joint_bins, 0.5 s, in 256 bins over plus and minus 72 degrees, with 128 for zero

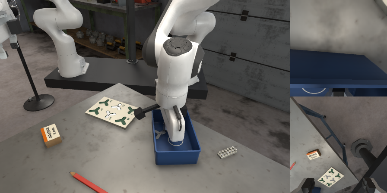R joints 13 -3 0 118 3 63 81, 588 -235 1102, 2 5 -100, -93 -35 -4, 80. L joints -21 25 31 118 -15 46 -55, 626 272 882, -9 -2 -100, -95 -29 9, 0. Camera 1097 258 1316, -82 -11 -57, -13 99 0

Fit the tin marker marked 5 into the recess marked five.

128 128 128 128 128 128 128 255 127 129 131 120 129 139 114 54
